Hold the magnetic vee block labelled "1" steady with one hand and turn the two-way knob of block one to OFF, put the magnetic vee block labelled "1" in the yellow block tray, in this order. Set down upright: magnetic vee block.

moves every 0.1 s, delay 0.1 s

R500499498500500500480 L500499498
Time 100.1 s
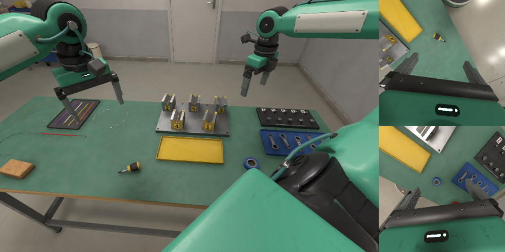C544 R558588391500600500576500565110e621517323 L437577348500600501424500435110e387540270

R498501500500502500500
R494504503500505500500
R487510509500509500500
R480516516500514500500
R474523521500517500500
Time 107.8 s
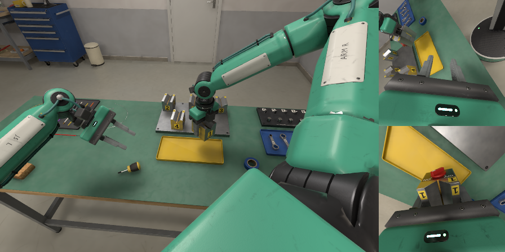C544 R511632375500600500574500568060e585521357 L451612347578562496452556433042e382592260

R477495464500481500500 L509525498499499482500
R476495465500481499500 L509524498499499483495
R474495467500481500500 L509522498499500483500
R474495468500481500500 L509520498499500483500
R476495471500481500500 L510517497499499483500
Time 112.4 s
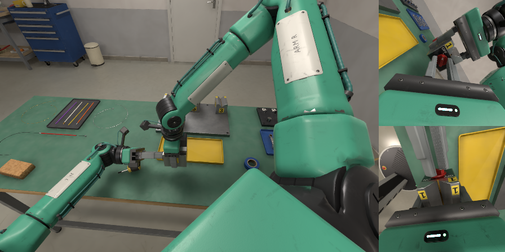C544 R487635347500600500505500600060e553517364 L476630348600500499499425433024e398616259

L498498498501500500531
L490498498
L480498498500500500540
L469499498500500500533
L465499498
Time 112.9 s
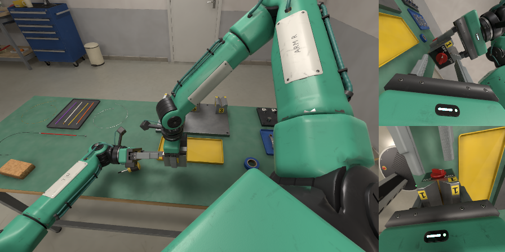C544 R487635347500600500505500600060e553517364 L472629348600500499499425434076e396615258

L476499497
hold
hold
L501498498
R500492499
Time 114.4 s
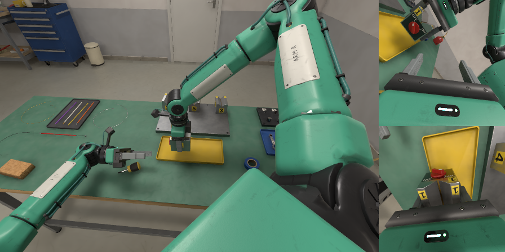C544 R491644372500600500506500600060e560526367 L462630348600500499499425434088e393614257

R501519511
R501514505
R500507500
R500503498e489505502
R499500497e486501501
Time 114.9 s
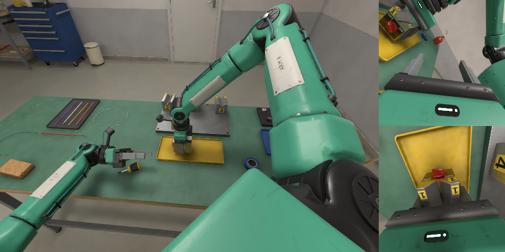C544 R492658379500600500508500600060e555534370 L462630348600500499499425434088e393614256

R499499498e486498500
R500498498e487499500
R501497498e488499500
R501496499e490500500
hold
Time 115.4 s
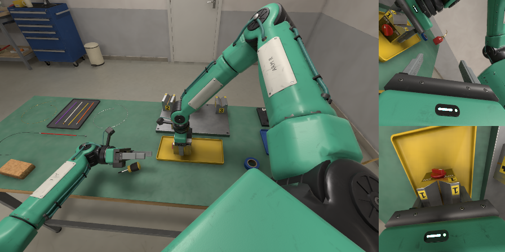C544 R491661379499600500507500600060e550533370 L462630348600500499499425434088e393614257

hold
hold
R501502499501500499524
hold
R501502498
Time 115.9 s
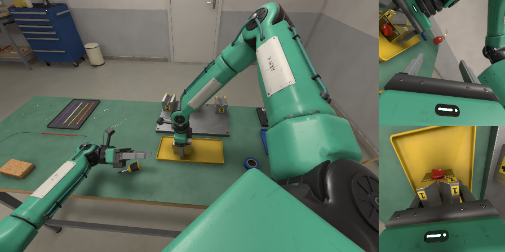C544 R491662380500600500507500600081e550533371 L462630349600500499499425434088e394614258

hold
R501498498
R501489498
R500478498500500500504
R500463498
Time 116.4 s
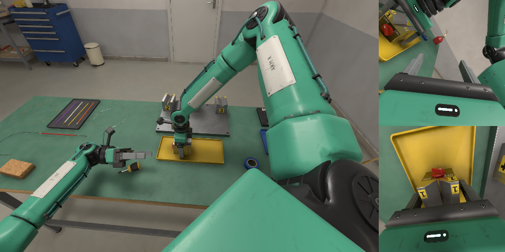C544 R492659380500600500507500600084e550532371 L462630349600500499499425434088e394614258

R500452498500500500515
R501448498
R500452498
R500464499
R500476498
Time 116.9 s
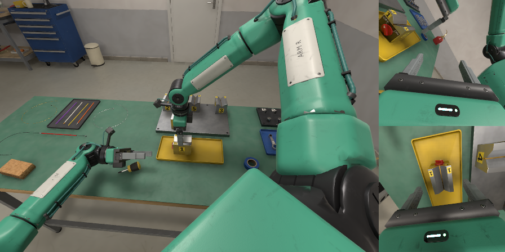C544 R491635380500600501507499600099e562520365 L462630349600500499499425434088e393614258

R500488499
hold
hold
hold
hold
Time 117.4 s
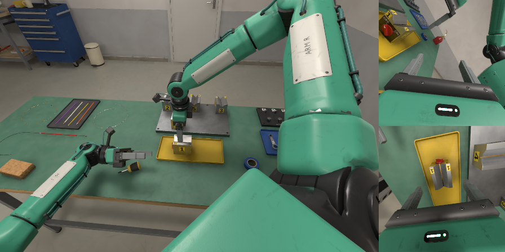C544 R492632380500600500507500600099e563519364 L462630349600500499499425434088e394614258

hold
hold
hold
hold
hold
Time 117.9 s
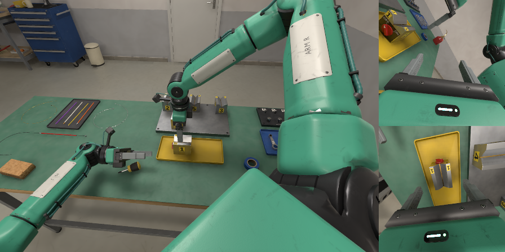C544 R492632380500600500507500600099e563519364 L462630349600500499499425434088e394614258

done
